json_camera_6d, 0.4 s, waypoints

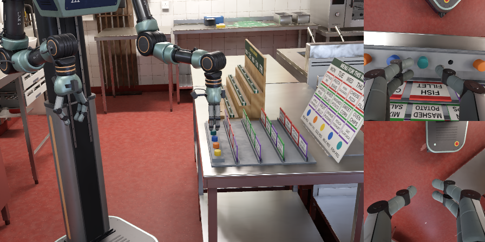R -351 -8 1286, 4 94 35, 65 -29 70, 26, tips 0 -22 146, 12 21 147, -12 21 147. L 118 11 1490, 3 94 34, 0 -34 94, 36, tips 0 27 145, 12 -26 147, -12 -26 146. Base. Camera 594, -4 -94 -35
{"right": {"position": [-0.351, -0.008, 1.286], "rotation": [-0.761, -0.199, 0.617, 0.647, -0.291, 0.705], "gripper": 0.026, "thumb": [0.000, -0.022, 0.146], "index": [0.012, 0.021, 0.147], "middle": [-0.012, 0.021, 0.147]}, "left": {"position": [0.118, 0.011, 1.490], "rotation": [-1.000, 0.030, 0.006, -0.005, -0.342, 0.940], "gripper": 0.036, "thumb": [0.000, 0.027, 0.145], "index": [0.012, -0.026, 0.147], "middle": [-0.012, -0.026, 0.146]}, "base": [0.000, 0.000, 0.000]}

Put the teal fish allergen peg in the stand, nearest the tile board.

{"right": {"position": [-0.351, -0.008, 1.286], "rotation": [-0.761, -0.199, 0.617, 0.647, -0.291, 0.705], "gripper": 0.026, "thumb": [0.000, -0.023, 0.146], "index": [0.012, 0.021, 0.146], "middle": [-0.012, 0.021, 0.146]}, "left": {"position": [0.118, 0.023, 1.495], "rotation": [-0.999, 0.035, 0.008, -0.005, -0.348, 0.937], "gripper": 0.025, "thumb": [0.000, 0.021, 0.145], "index": [0.012, -0.021, 0.147], "middle": [-0.012, -0.021, 0.146]}, "base": [0.000, 0.000, 0.000]}
